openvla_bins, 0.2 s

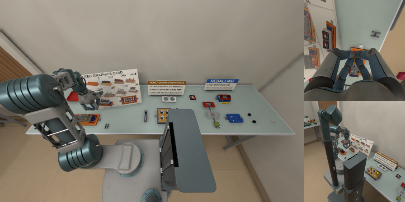R -419 45 744, 0 62 78, -57 65 -51, 11, tips 0 -15 157, 15 0 157, 0 15 157, -15 0 157. Base. Head -90 52. Camera 746, 0 -62 -79

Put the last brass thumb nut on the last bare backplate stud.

93 138 136 129 98 89 0 128 128 128 128 128 128 128 128 128 128 128 128 128 128 128 128 128
